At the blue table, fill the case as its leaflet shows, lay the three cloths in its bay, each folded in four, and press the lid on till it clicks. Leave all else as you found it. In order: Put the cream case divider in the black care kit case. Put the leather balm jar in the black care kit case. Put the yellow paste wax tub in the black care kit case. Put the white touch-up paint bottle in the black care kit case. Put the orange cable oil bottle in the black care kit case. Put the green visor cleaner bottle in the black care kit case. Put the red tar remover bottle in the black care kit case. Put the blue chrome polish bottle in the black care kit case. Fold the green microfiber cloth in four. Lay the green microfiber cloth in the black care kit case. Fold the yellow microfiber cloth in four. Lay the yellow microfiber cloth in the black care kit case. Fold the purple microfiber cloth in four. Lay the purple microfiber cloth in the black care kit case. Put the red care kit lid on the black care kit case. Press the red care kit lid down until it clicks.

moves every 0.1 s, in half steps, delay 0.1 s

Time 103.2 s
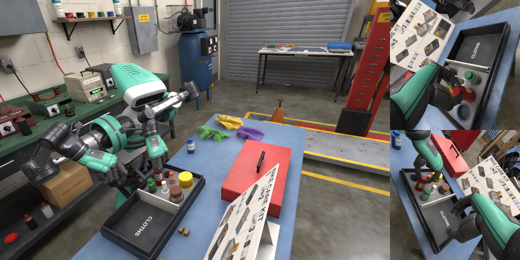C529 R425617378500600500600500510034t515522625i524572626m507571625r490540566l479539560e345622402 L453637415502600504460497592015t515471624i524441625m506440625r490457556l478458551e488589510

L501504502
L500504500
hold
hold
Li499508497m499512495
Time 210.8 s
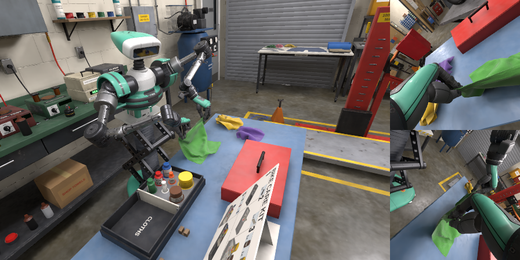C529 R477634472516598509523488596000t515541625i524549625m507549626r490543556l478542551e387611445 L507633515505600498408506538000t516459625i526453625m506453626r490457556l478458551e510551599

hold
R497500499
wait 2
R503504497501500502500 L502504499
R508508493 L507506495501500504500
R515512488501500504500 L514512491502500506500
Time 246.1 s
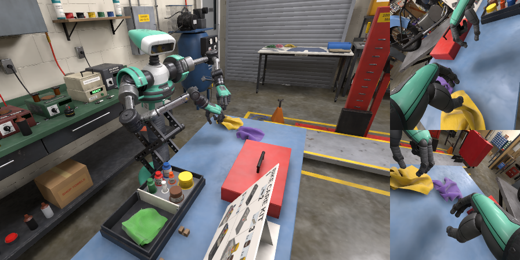C529 R521632505503599515599495510030t515524624i524569626m506569625r490540566l478540560e418610474 L536631549495599488465509593030t515476624i523430625m506430625r490460566l478461559e529574661

R541524560508532499500e544516522 L554528555498474511500e479516542
R541524560508532499500e546516526 L553528553498474511500e480512537
R541524560508534499500e550518531 L553526553498474511500
R539524560509534501500 L553526553498472511500
R537524561509532501500 L553526551498474511500
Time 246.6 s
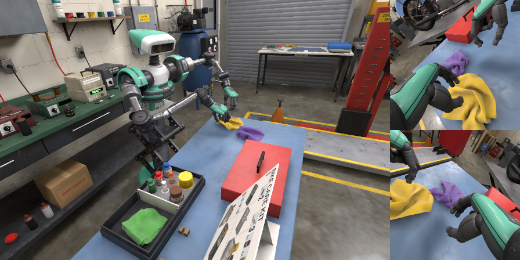C529 R532639522508597521598496479030t515524624i524569626m506569625r490540566l478540560e430615480 L550638563487598484442506581030t515476624i523430625m506430625r490460566l478461559e523579673

R536522557508530499500 L550524550498476511500
R531520548506526500500 L541522542497478510500
R525516540504520501500 L534516534498482507500
R519512527504514499500 L524512525499488504500
R511508517502510499500 L516508515499492503500
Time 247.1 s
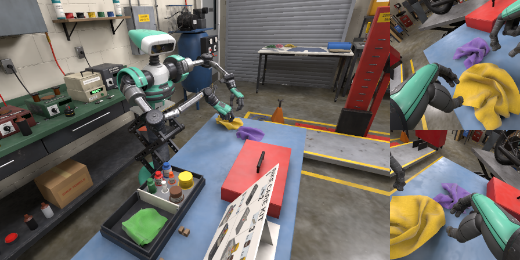C529 R542644536513596525589500455030t515524624i524569626m506569625r490540566l478540560e442619491 L562645575482596478425501566030t515476624i523430625m506430625r490460566l478461559e519583679

R505504509 L509504507
R501500504500502500500
hold
hold
hold
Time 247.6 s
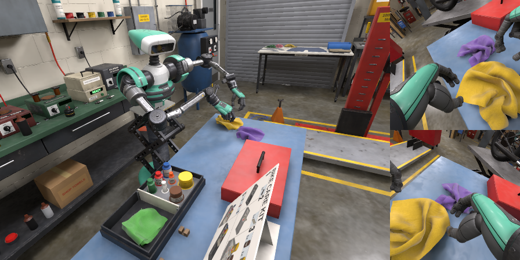C529 R543646538514596525587500451030t515524624i524569626m506569625r490540566l478540560e444620494 L564646577482596477423501564030t515476624i523430625m506430625r490460566l478461559e518583679

hold
R499500498
R499500496 L497498499
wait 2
L500500500
hold
R501500502 L500502500
R501504502498498501500 L500504500502502499500
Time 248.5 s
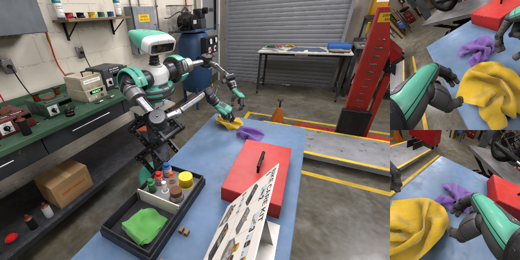C529 R543646538514596525587500451030t515524624i524569626m506569625r490540566l478540560e444620493 L564646577482596477423501564030t515476624i523430625m506430625r490460566l478461559e518583679

R503508503496494501500 L499506498504506499500
R504510505494490502500 L501510497505508496500
R505514507494488502500 L501512497504510494500
R507516506492488503500 L501514496506512493500
R507518506492488503500 L501516496506514493500
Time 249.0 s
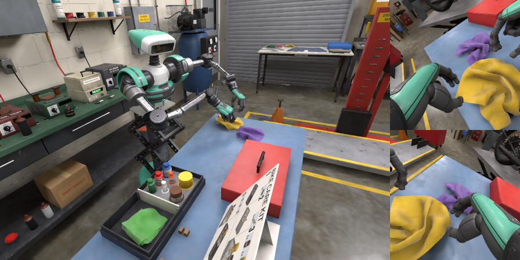C529 R544648539512597523590499457030t515524624i524569626m506569625r490540566l478540560e445620494 L564648577483597481427500568030t515476624i523430625m506430625r490460566l478461559e520583678

R505518509492488503500 L501516497506514493500
R505518509493486505500 L501516497506514493500
R507516508492486503500 L499514496506514493500
R507518506492488503500 L499516496504512494500e509494488
R505520507492490503500 L501518496504510494500
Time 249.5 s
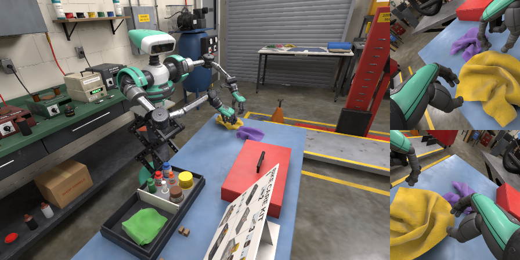C529 R546653541506598517595500468030t515524624i524569626m506569625r490540566l478540560e447619496 L565653576487598489436500577030t515476624i523430625m506430625r490460566l478461559e522583675

R504520505494492502500 L501520497503508497500
R501522504 L497522499
R501524502 L499520498
R501520502e500502500 L499518498
R501514502 L497516499
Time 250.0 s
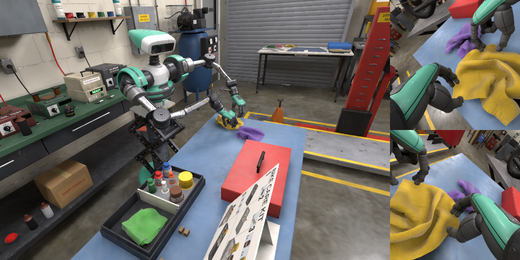C529 R546659542504599513596500473030t515524624i524569626m506569625r490540566l478540560e448620498 L565658576488599492441500581030t515476624i523430625m506430625r490460566l478461559e524583672

R500510500 L498510501
R500508500 L500506500
hold
hold
hold
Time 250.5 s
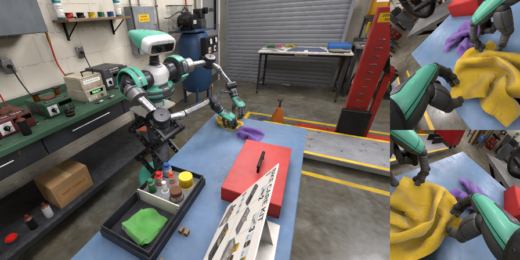C529 R547662542504599513596500473030t515524624i524569626m506569625r490540566l478540560e448621498 L565661575488599492441500581030t515476624i523430625m506430625r490460566l478461559e524583672

L499500496
Rm500501501 L499500492
L499502492
R500502500 L499504496
R500504500
Rm500502501
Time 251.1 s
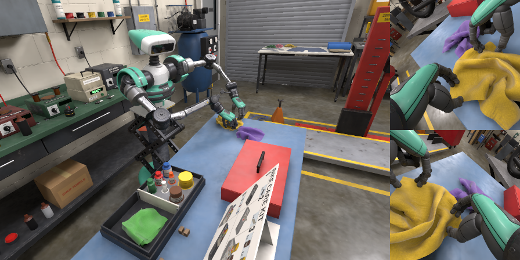C529 R547662542504599513596500473030t515524624i524569626m506569625r490540566l478540560e448621498 L564661574488599492441500580030t515476624i523430625m506430625r490460566l478461559e525583671

hold
L500502500
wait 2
Rt500501501i500497500m500499501 L500502500t500499500i500502500m500502500
Rt500504500i500494499m500495500 L500504500t500496500i500505500m500504500
Rt500505500i500494500
Rt500506500i500494500m500495500 Li500505500m500504501
Ri500496500m500496500 Lt500497500i500505500m500504501
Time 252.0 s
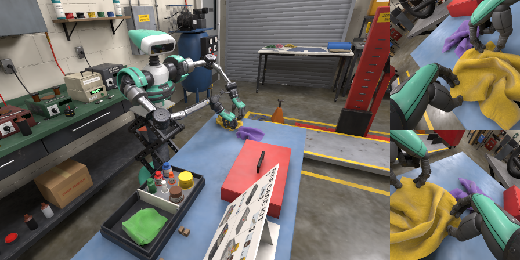C529 R547662542504599513596499473023t515527624i524564625m506565625r490540566l478540560e448621498 L564662574489599491441500581024t515473624i523434625m506434625r490460566l478461559e525584670

Rt500504500i500494500m500496501 Lt500497500i500505500m500504501
Rt500505500i500495500m500496501 Lt500497500i500505500m500504500
Rt500505500i500495500m500496501 Lt500496500i500505500m500504500
Rt500505500i500494500m500496501 Lt500496500i500505500m500504500
Rt500505500i500494500m500496501 Lt500496500i500506500m500504501
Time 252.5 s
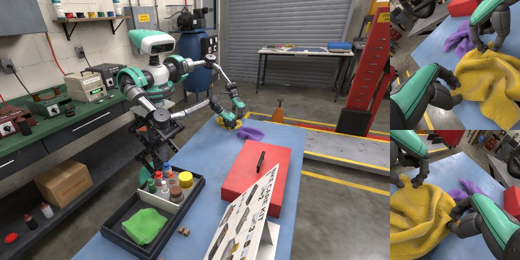C529 R547662542504599513596500473009t515534625i524557626m506558625r490540566l478540560e448621498 L564662574489599491441500581013t515469624i523441626m506440625r490460566l478461559e525584670

Rt500505500i500494500m500496501 Lt500496500i500506500m500503501
Rt500505500i500493499m500495500 Lt500496500i500506500m500504501
Rt500506499m500495500 Lt500496500i500506499m500504500
Rt500508499m500495500 Lt500496500i500506498m500504500
Rt500509497i498495498m500498499 Lt500495500i500504499m500504500
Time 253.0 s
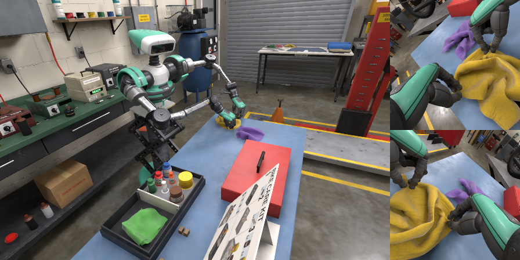C529 R547662542504599513596500473000t515537626i525551626m506551625r490540566l478540560e448621498 L564662574489599491441500581001t515464624i524449626m506447625r490460566l478461559e525584670

Rt501521493i496490497m499493496r500500498l501500498 Lt500495500m500504501
R498506501t503531487i494485494m498488493r500500497 Lt500494500m500504501
R497500499t503534485i494483493m498486492l501500497 L501498502t500494500
R497494497503500501500r500500497 L499494503t500493499m500502500
R497486497r500500497l500500498 L498484501499498503500t500492498m500502499
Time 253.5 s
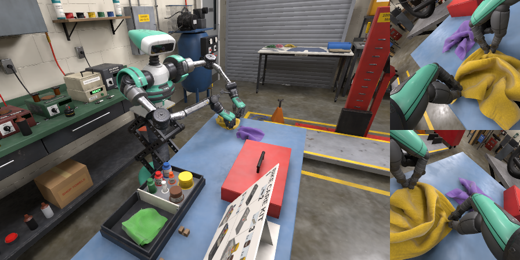C529 R546662542504599513596500473000t515538626i522550626m508550625r490540563l479540558e448621498 L564661574489599492441500581000t515460625i524451625m506452626r490460566l478461559e525583671

R494474496504502499500l500500498 L498472501t501484494i497508497m499507496r500500499l501500499
R490464497r500500497l500500498 L496462501497498503500t502475489i495513495m498512493r500500497l501500497
R490458495504502499500l500501498 L497458503t503470485i494515493m498515491
R490456495504502499500r500501497l500501498 L497456503497498503500i495515493r500500497
R491458493506502498500l500501498 L496458501497498503500r500500497l501499498
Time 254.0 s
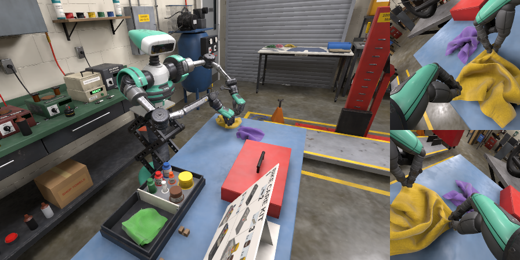C529 R545655541505599516596500472000t514538626i522550626m507550625r490540560l479540554e447619495 L564654575487599490439500580000t516457625i523451625m506453625r490460563l479461557e523583673

R490462495504502501500r500501498l500501498 L496462501497498503500t499502500i499498500m501495500l500500498
R492466495504502499500l500501498 L496466501499498503500i499498500r500499499l500499500
R494474496502502499500r499501499 L497474503499498503500t499500500i499500500m501496500r500500502l500500502
R495484498r499501499 L498482501t501483493i497509496m499506496r500499498l500499499
R498490501 L500490500t500487495i498508497m499505497
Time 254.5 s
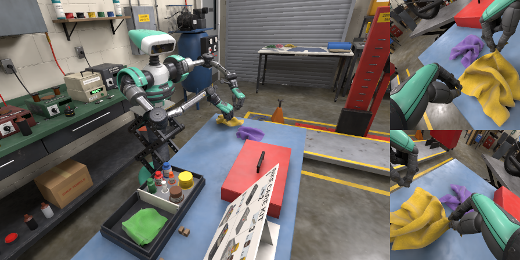C529 R543645539506598519595500470000t514538626i522550626m507550625r490541557l478542551e446617493 L563644575484598487438500578000t516457624i524448626m506450625r490459561l479460556e521582676

R500496500502500499500r500501499 Lt499497499i499503499m500501500
Re499494496 Lt500499499i499502499m500500501r500499498l500499498
Lm500499500r500499500l500500499
Lt500499499i499502499m499500500r500500501l501501501
Rr500501500 Lt500497499i499502499r500500502
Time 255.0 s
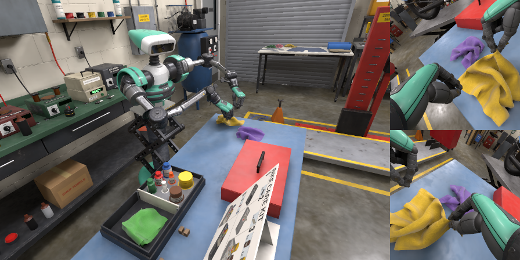C529 R542644540507598520595500470000t514538626i522550626m507550625r490542556l478542551e445616492 L563643575484598487438500578000t516456624i525449626m506451625r490458559l478459553e521582676

hold
L499500498t500499499i499501499m500499500r500500501l500500501
L501504496502500499500t500507501i501494501m500492501r500500502l500500502
L503508490505498496500t499518501i501487501m500486501r500502503l500500503
L505514485506496493500t500522501i500484501m501483501r500502504l500500503
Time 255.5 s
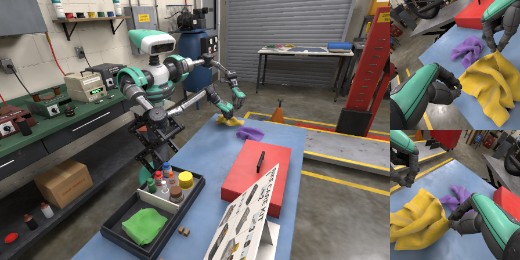C529 R542644540506598520595500470000t514538626i522550626m507550625r490543556l478542551e445616492 L563644575485598488438500578000t516459624i525446626m505447625r490459562l479460556e521582676

L508518480507494491500t500517500i500485500m501484500e518486474
L509522478509494488500i499491499r500500502l500500502e520486467
L508522476510494488500t500503500
L508524476510494488500t499500500i499499499m500499500r500499501
L509528478509494488500l500501501
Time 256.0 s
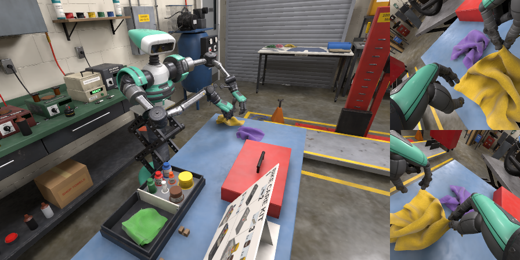C529 R542644540506598520595500470000t514538626i522550626m507550625r490543556l478542551e445616492 L565650569494600495434499575035t516479624i524429625m506428625r490460565l478460559e526579669

L508528480507494491500
L503530486504496494500
L501530491
L501528496
L501524497
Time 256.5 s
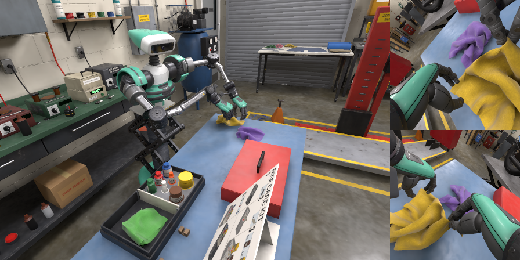C529 R542644540506598520595500470000t514538626i522550626m507550625r490543556l478542551e445616492 L567658565500600500431500573034t515478624i524429625m506429625r490460566l478461560e530580661

L499520498
L499514498
L499508498
hold
hold
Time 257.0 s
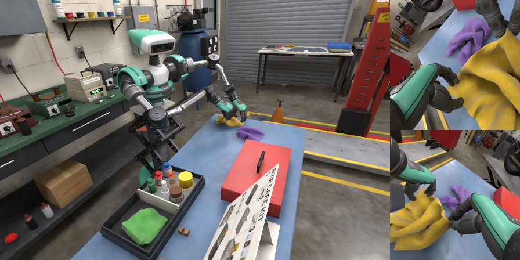C529 R542644540506598520595500470000t514538626i522550626m507550625r490543556l478542551e445616492 L567662565500600500431500573034t515478624i524429625m506429625r490460566l478461560e530582659

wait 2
L499502503497500497500
L499502503493500494500
L499504503496500495500
L500508500
hold
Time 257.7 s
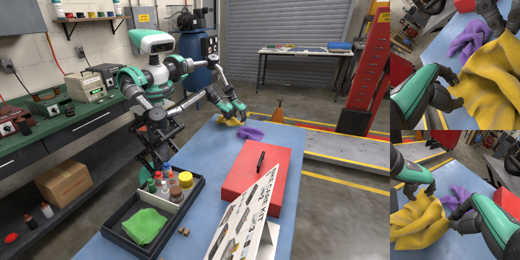C529 R542644540507598520595500470000t514538626i522550626m507550625r490543556l478542551e445616492 L567662565503600497431504572034t515478624i524429625m506429625r490460566l478461560e530583661

Lt501500500
hold
hold
Lt501496500i500504500m500505500
hold
Lm500505500
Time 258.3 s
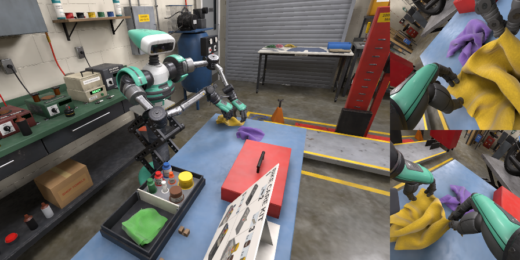C529 R542644540506598520595500470000t514538626i522550626m507550625r490543556l478542551e445616492 L567662565503600497431504573032t515478624i524431625m506431626r490460566l478461560e530583661

Lt500496500i500504500m500505499
Li500504500m500505500
Lt500497500i500504500m500505500
Lt501497500i500504500m500504500
Lt501496500i500504500m500505500
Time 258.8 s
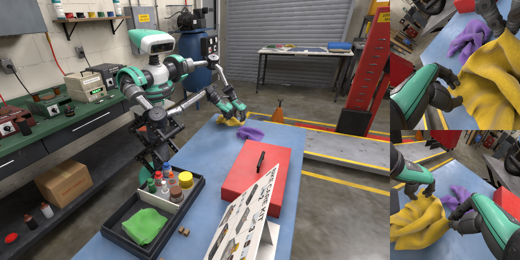C529 R542644540507598520595500470000t514538626i522550626m507550625r490543556l478542551e445616492 L567662565503600497431504573021t514474624i524437625m506438625r490460566l478461560e530583661

Li500504500m500505500
Lt501496500i500504500m500505500
Lt500496500i500504500m500505500
Li500504500m500505500
Lt500496500i500505500m500505500
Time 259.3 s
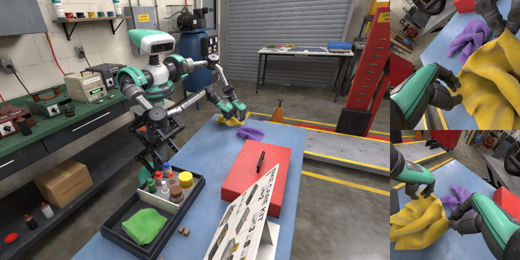C529 R542644540507598520595500470000t514538626i522550626m507550625r490543556l478542551e445616492 L567662565503600497431504573010t515470624i524443625m506446625r490460566l478461560e530583661

Lt500496501i500505500m500505500
Li500505500m500505500
Lt501495500i500505500m500505500
Lt501493499i500505499
Lt501493500i500505499
